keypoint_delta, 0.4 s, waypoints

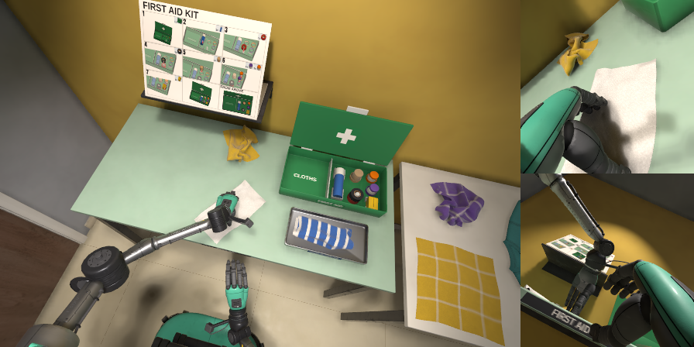R -56 994 158, -11 19 97, -2 -98 19, 54, tips 15 12 124, 21 81 125, 4 82 125, -13 82 121, -28 84 109. L -61 1005 379, 1 100 2, -18 3 -98, 96, tips 16 8 123, 21 -104 125, 4 -106 126, -12 -107 122, -28 -104 102. Base. Camera 1019, 5 87 48, 100 -5 0

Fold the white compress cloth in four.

R501500500t500500500i500500500r500500500l500500500 L500504490522500496472502499t502499500i500498499m500503500r500500500l500500500 B500500500
